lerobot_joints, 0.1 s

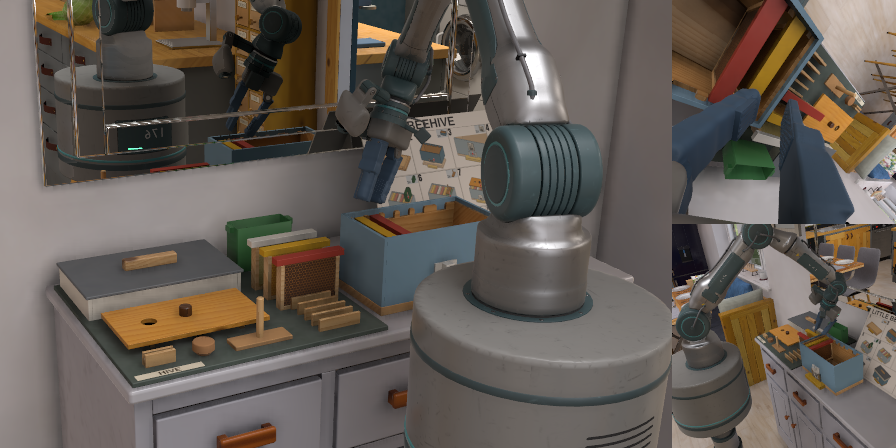R joints 17 41 95 23 63 -52, 552 -65 196, -17 41 -90, -33 83 45, 27. Torso joints 306. Base. Camera -911 869 748, 81 -48 -33, -50 -86 3
{"j1.pos": 16.5, "j2.pos": 41.3, "j3.pos": 95.2, "j4.pos": 22.9, "j5.pos": 62.7, "j6.pos": -52.3, "grip.pos": 30, "t1.pos": 306.0, "forward.pos": 0.0, "left.pos": 0.0, "turn_left.pos": 0.0}

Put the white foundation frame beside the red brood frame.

{"j1.pos": 13.4, "j2.pos": 43.5, "j3.pos": 90.6, "j4.pos": 19.9, "j5.pos": 66.6, "j6.pos": -56.0, "grip.pos": 30, "t1.pos": 306.1, "forward.pos": 0.1, "left.pos": 0.2, "turn_left.pos": 0.0}
